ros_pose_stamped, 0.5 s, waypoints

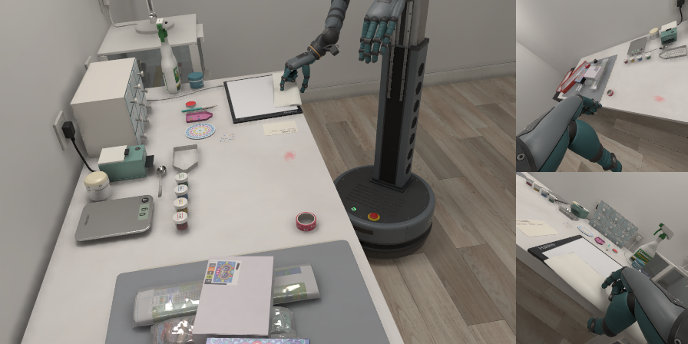R 240 -271 751, 27 -11 -96, 75 -60 28, 41, tips 15 9 125, 15 87 126, 6 44 74, -10 40 66, -22 39 59. L 478 150 1049, 0 0 -100, -100 0 0, 96, tips 15 12 123, 21 -106 124, 4 -106 125, -13 -107 122, -28 -104 102. Camera 1471 609 1459, -61 -54 -58, -61 78 -9
right_pose: {position: {x: 0.2404, y: -0.2708, z: 0.7507}, orientation: {x: 0.889, y: 0.434, z: 0.096, w: 0.109}}
right_gripper: {position: 0.0414}
right_thumb: {thumb_x: 0.0148, thumb_y: 0.0088, thumb_z: 0.1245}
right_index: {index_x: 0.0147, index_y: 0.0868, index_z: 0.1255}
right_middle: {middle_x: 0.0063, middle_y: 0.0436, middle_z: 0.0743}
right_ring: {ring_x: -0.0096, ring_y: 0.0400, ring_z: 0.0659}
right_little: {little_x: -0.0216, little_y: 0.0391, little_z: 0.0595}
left_pose: {position: {x: 0.4777, y: 0.1499, z: 1.0486}, orientation: {x: 0.708, y: -0.707, z: -0.001, w: 0.001}}
left_gripper: {position: 0.0960}
left_thumb: {thumb_x: 0.0151, thumb_y: 0.0120, thumb_z: 0.1231}
left_index: {index_x: 0.0211, index_y: -0.1057, index_z: 0.1242}
left_middle: {middle_x: 0.0040, middle_y: -0.1062, middle_z: 0.1253}
left_ring: {ring_x: -0.0125, ring_y: -0.1069, ring_z: 0.1215}
left_little: {little_x: -0.0281, little_y: -0.1044, little_z: 0.1022}

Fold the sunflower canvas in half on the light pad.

right_pose: {position: {x: 0.2354, y: -0.2666, z: 0.7475}, orientation: {x: 0.880, y: 0.440, z: 0.104, w: 0.142}}
right_gripper: {position: 0.0398}
right_thumb: {thumb_x: 0.0148, thumb_y: 0.0086, thumb_z: 0.1245}
right_index: {index_x: 0.0147, index_y: 0.0837, index_z: 0.1255}
right_middle: {middle_x: 0.0063, middle_y: 0.0436, middle_z: 0.0737}
right_ring: {ring_x: -0.0097, ring_y: 0.0400, ring_z: 0.0661}
right_little: {little_x: -0.0214, little_y: 0.0391, little_z: 0.0595}
left_pose: {position: {x: 0.4778, y: 0.1501, z: 1.0489}, orientation: {x: 0.708, y: -0.707, z: -0.002, w: 0.000}}
